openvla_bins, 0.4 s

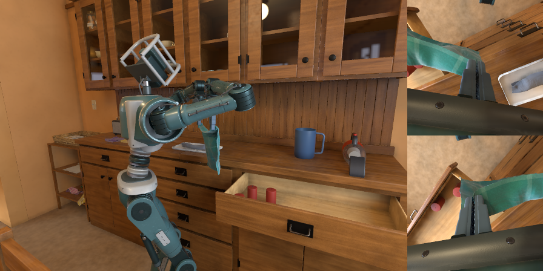R 43 -40 1103, -1 99 17, -38 -16 91, 2. L -26 -71 1268, -2 98 17, -37 -17 91, 2. Base. Camera 599, -3 -98 -20

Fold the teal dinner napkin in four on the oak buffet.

119 127 123 128 125 130 8 117 127 122 128 125 130 7 128 128 128
